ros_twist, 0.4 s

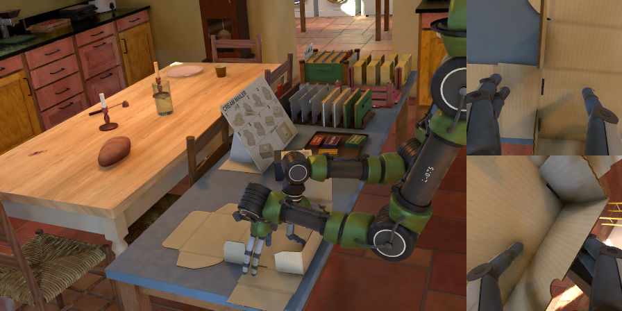R 479 -34 39, -32 -35 -88, -65 -59 48, 72, tips 0 -42 145, 12 47 147, -12 47 147. L 589 117 39, 17 0 -98, 0 -100 0, 123, tips 0 71 147, 12 -74 147, -12 -64 150. Base. Camera 49 1240 915, 42 -81 -41, -90 -42 -11

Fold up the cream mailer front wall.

right_twist: {linear: {x: -0.001, y: -0.001, z: 0.001}, angular: {x: 0.00, y: 0.00, z: 0.00}}
right_gripper: {position: 0.088}
right_thumb: {thumb_x: 0.000, thumb_y: -0.022, thumb_z: -0.003}
right_index: {index_x: 0.000, index_y: 0.003, index_z: 0.001}
right_middle: {middle_x: 0.000, middle_y: 0.000, middle_z: 0.000}
left_twist: {linear: {x: 0.000, y: 0.000, z: 0.000}, angular: {x: 0.00, y: 0.00, z: 0.00}}
left_gripper: {position: 0.126}
left_thumb: {thumb_x: 0.000, thumb_y: 0.002, thumb_z: -0.001}
left_index: {index_x: 0.000, index_y: 0.000, index_z: 0.000}
left_middle: {middle_x: 0.000, middle_y: -0.006, middle_z: -0.003}
cmd_vel: {linear: {x: 0.000, y: 0.000}, angular: {z: 0.000}}
